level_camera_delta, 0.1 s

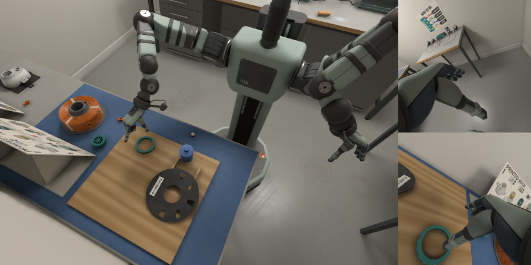R -231 705 480, 1 96 -27, -74 -17 -65, 58, tips 12 -9 104, 12 86 105, 5 36 62, -8 34 55. L 478 590 322, 3 96 -29, -100 0 -8, 81, tips 13 10 103, 18 -89 104, 3 -89 105, -11 -90 102. Base. Camera 1631, 2 82 57, 100 -2 0

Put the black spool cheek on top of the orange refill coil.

R540499467502507495499t500500500i500501500m500500500r500500500 L500500500500500500500 B500500500
